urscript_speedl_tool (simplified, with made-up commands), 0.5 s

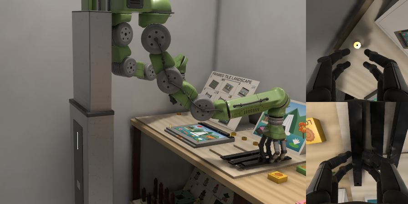R 507 542 1379, 0 100 0, -42 0 91, 23, tips 18 -20 147, 18 20 147, -18 20 147, -18 -19 147. L 171 486 2117, 0 100 0, 91 0 -42, 33, tips 18 25 147, 18 -24 147, -18 -25 147, -18 25 147. Base. Camera 581, 1 22 97, 100 -3 0

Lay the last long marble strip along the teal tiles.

right: speedl(in_tool([0.000, 0.000, -0.029, 0.00, 0.00, 0.00]), a=5)
right: rq_move(243)
right: set_thumb([0.000, 0.019, -0.009])
right: set_index([0.000, -0.025, -0.010])
right: set_middle([0.000, -0.027, -0.012])
right: set_ring([0.000, 0.026, -0.013])
left: speedl(in_tool([0.000, 0.000, 0.000, 0.00, 0.00, 0.00]), a=5)
left: rq_move(189)
left: set_thumb([0.000, 0.000, 0.000])
left: set_index([0.000, 0.000, 0.000])
left: set_middle([0.000, 0.000, 0.000])
left: set_ring([0.000, 0.000, 0.000])
set_base([0.000, 0.000, 0.000])
